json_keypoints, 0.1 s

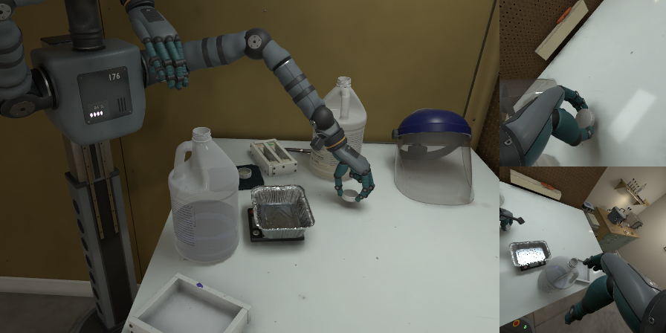R 319 57 390, 0 0 -100, 100 0 0, 96, tips 15 -12 123, 21 106 124, 4 106 125, -13 107 122, -28 104 102. L 540 458 38, 0 -1 -100, -90 -43 1, 34, tips 15 -21 124, 23 -69 125, 7 -72 125, -10 -43 56, -22 -42 51. Camera 1076 -379 643, -66 58 -48, 66 75 1
{"right": {"points": [319.0, 57.3, 510.0, 260.9, 57.1, 390.0, 376.9, 57.3, 389.9], "thumb": [14.9, -12.0, 123.1], "index": [21.1, 105.6, 124.2], "middle": [3.9, 106.3, 125.3], "ring": [-12.6, 106.7, 121.6], "little": [-28.2, 104.3, 102.2]}, "left": {"points": [540.8, 459.6, 157.8, 515.9, 446.7, 38.1, 564.9, 470.1, 37.7], "thumb": [15.0, -21.3, 124.2], "index": [23.5, -69.3, 124.6], "middle": [6.9, -71.8, 125.1], "ring": [-9.8, -42.7, 55.8], "little": [-22.0, -41.8, 50.5]}}

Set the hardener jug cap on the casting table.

{"right": {"points": [319.2, 56.9, 504.7, 261.1, 56.8, 384.8, 377.1, 57.0, 384.6]}, "left": {"points": [540.6, 460.2, 152.8, 522.4, 450.5, 32.9, 557.9, 467.5, 32.7], "thumb": [17.0, -47.3, 117.2], "index": [22.0, -58.2, 121.6], "middle": [6.4, -57.9, 120.2], "ring": [-9.9, -42.5, 55.9], "little": [-21.7, -41.8, 50.5]}}
